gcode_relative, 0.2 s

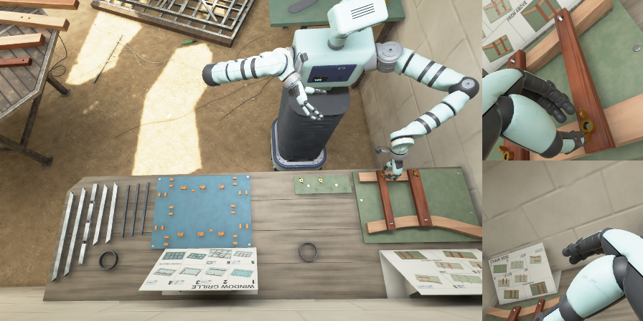R 375 -116 1337, 23 91 -35, 97 -25 -1, 81, tips 13 -10 103, 18 89 104, 3 90 105. L 505 244 960, -12 -6 -99, -93 -34 14, 19, tips 13 -23 105, 20 -55 105, 5 -56 105. Base. Camera 879 -360 2136, -36 -4 -93, 1 100 -5

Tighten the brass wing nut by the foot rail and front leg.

T1 G91 G1 X0.1 Y-0.4 Z-0.1
T2 G91 G1 X-1.1 Y-0.2 Z-3.3 A0.2 B-0.2 C20.8 S19.5
